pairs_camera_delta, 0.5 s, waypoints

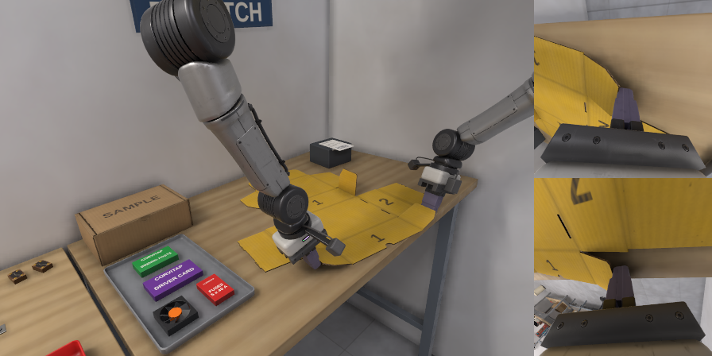R 434 79 891, -26 94 20, 82 11 56, 0. L 95 176 719, 38 76 52, -78 57 -27, 0. Base. Camera 1321, -6 -92 -39

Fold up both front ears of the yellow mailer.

R: position x=-28 y=-24 z=-27 rotation rx=+0.1 ry=+0.2 rz=-0.3 grip=+1 | L: position x=+24 y=-39 z=+0 rotation rx=+0.1 ry=-0.2 rz=+0.3 | base forward=+0 left=+0 turn_left=+0.0
